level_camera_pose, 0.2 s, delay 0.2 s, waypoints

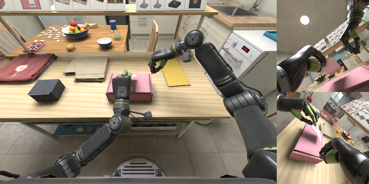R 86 358 445, -17 98 6, -95 -18 26, 0, tips 15 44 123, 21 55 125, 4 51 125, -12 51 122, -28 53 109. L -49 334 373, 1 34 94, 0 94 -34, 0, tips 15 -43 123, 23 -53 125, 6 -52 125, -10 -43 56, -22 -42 51. Base. Head 0 50. Camera 1302, 0 77 64, 100 0 0
R521590361483598506405482526000t500500500i500500500m500500500r500500500l500500500 L488584343501534594500594466000t500500500i500500500m500500500r500500500l500500500 B500500500 E500500

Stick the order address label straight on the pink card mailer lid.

R521590362483598506405482526000t501502500i499498499m500499500 L488585344t506466479i496519490m499520487
